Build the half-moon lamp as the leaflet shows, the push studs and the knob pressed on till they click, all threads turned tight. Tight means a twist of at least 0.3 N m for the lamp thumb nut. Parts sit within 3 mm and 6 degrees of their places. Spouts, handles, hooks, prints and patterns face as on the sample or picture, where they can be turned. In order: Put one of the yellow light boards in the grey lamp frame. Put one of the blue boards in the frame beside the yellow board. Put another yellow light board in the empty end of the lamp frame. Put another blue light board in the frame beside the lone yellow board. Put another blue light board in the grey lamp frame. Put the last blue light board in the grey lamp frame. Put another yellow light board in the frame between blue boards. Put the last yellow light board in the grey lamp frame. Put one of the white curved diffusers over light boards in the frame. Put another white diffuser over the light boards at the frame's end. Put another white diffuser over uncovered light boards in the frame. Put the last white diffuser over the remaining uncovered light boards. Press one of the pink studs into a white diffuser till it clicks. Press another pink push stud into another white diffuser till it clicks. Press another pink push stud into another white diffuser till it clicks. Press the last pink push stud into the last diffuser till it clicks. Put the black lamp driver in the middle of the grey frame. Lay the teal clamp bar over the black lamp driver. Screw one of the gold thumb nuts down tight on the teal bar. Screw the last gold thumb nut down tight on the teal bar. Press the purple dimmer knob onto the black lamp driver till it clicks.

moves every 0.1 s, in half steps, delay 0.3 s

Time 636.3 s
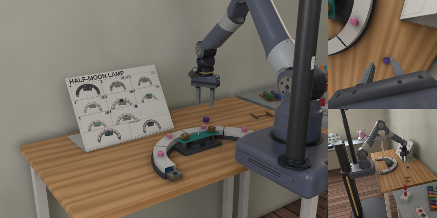C519 R544639648500600499406500534045e574522598

R504524505500474500500
R502510501
R501502498
hold
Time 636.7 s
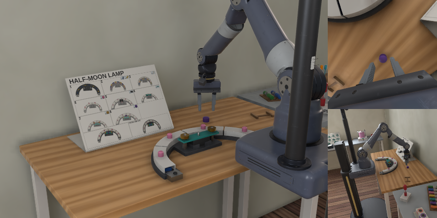C519 R546647653500600499400500498045e573527603

hold
R502498499500498500500
hold
R500502500
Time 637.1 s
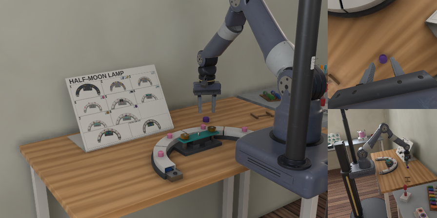C519 R546648653500600500400500495045e573527603

R499508504
R499522504
R502538501501500502500
R502540499
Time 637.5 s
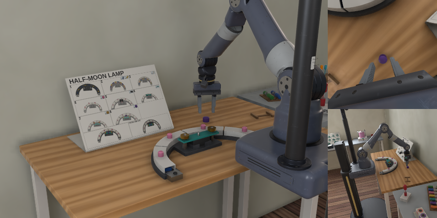C519 R545649654501600500400501494045e573528604

R501530498
R501516498
hold
hold
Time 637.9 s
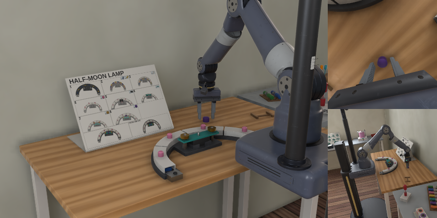C519 R545657654500600500400500494045e571533607

R502498499500500500471
hold
hold
hold
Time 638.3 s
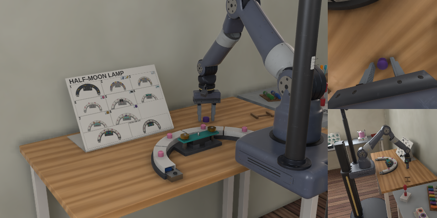C519 R545657654500600500400500494042e571533607

hold
hold
hold
hold
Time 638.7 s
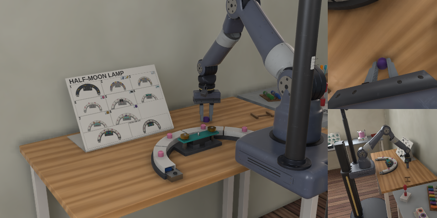C519 R545657654500600500400500494026e571534607

R499484498
R499464498
R499438490
R499420480
R492420457
R485430431
R480450412
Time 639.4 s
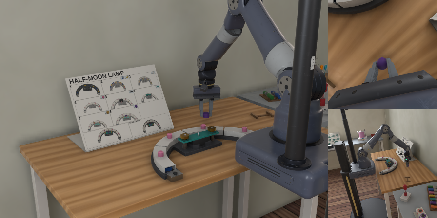C519 R545648653500600500400500494026e573526601

R479472402
R478486396
R480494396
R480498398
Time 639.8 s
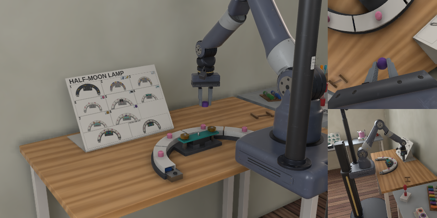C519 R542635637500600500400500494026e574514587

R478500396
R478502396
R478506398
R480512406
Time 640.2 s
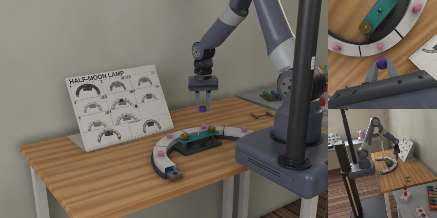C519 R537634614500600500400500494026e573509575

R483520414
R489524443
R495524472
R499516490
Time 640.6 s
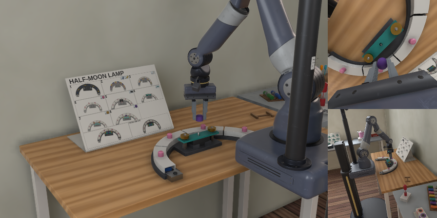C519 R532636593500600500400500494026e569507566

hold
hold
hold
R502500501
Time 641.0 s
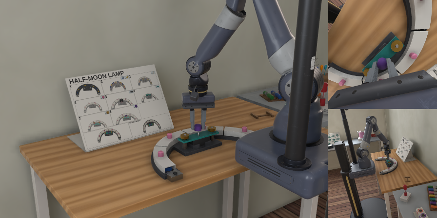C519 R531640587500600500400500494026e566508566

R504504501
R506506500
R504508501
R502510499
R502510499
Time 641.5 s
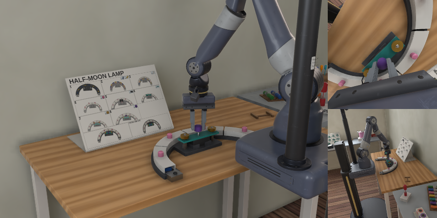C519 R531641587500600500400500494026e566508566

R502510499
R502510499
R502510499
R502510499
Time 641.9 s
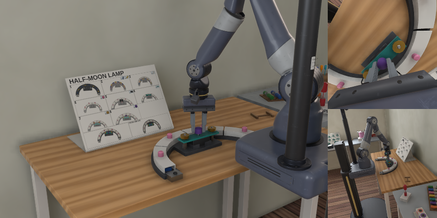C519 R531643587500600500400500494026e564510567

R502508499
hold
hold
R502514501
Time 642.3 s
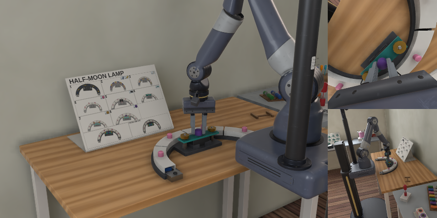C519 R531645587500600500400500494026e563510568

R502518501
R502522499
R502526499
R502530499
R502534499
hold
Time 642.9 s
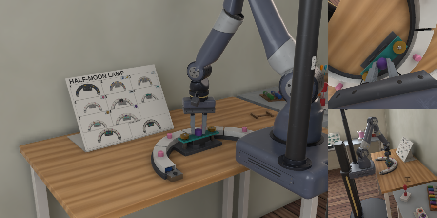C519 R531645587500600500400500494026e563510568

hold
hold
hold
R502514499
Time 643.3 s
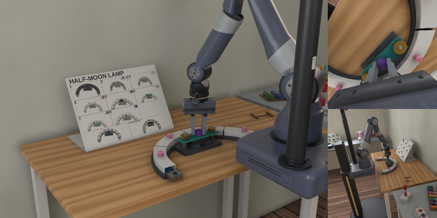C519 R531645587500600500400500494026e562511568

R502502499498500501511
R502498499
hold
hold
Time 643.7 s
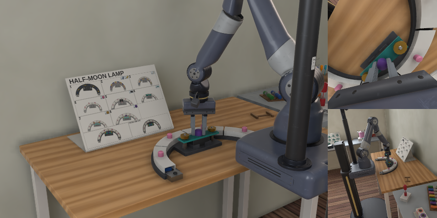C519 R531646587500600500400500494030e563511568

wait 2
R502488501
R502474501500500500523
R502452499
R502434499
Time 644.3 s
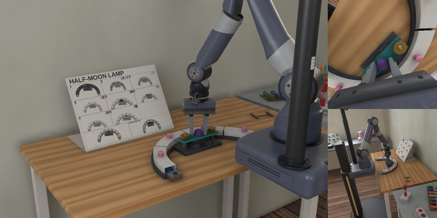C519 R531645587500600499400500494037e564510568

R503420497
R505414495
R510424485
R516440477
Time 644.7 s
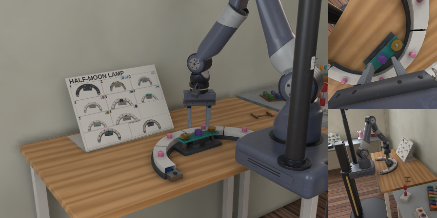C519 R531633587500600499400500494060e574504561

R518468474
R515490477
R509500487
hold
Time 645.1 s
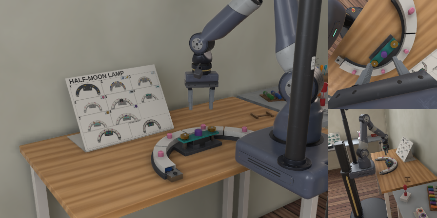C519 R534618583499600500400499494060e586499553

hold
hold
hold
hold
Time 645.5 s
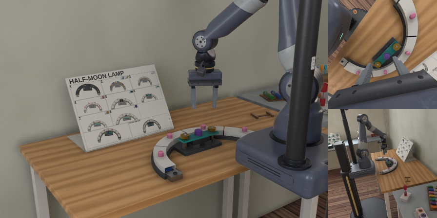C519 R535618580500600499400500494060e587499552

R502500499
hold
hold
hold
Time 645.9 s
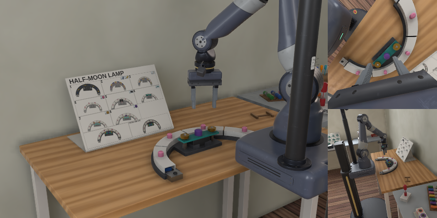C519 R535618580500600499400500494060e587499552

hold
R502500501
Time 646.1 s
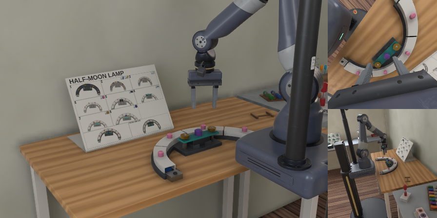C519 R535618580500600499400500494060e587499552

done
